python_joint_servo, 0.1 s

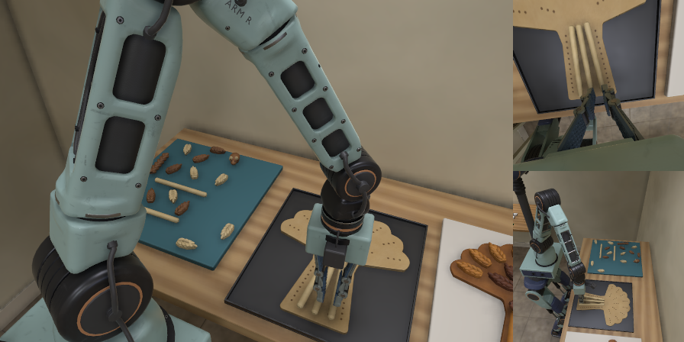R joints 25 18 -17 132 11 31 -57, 300 -228 69, 1 0 -100, 12 -99 1, 18. Torso joints 385. Base. Camera -148 -301 674, 72 35 -60, 43 -90 -1
arm.servo_j([0.437, 0.320, -0.293, 2.297, 0.186, 0.533, -1.000])
arm.gripper.move(0.018)
torso.move(0.385)
base.move(0.000, 0.000, 0.000)

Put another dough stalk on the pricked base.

arm.servo_j([0.353, 0.283, -0.258, 2.319, 0.146, 0.543, -0.973])
arm.gripper.move(0.020)
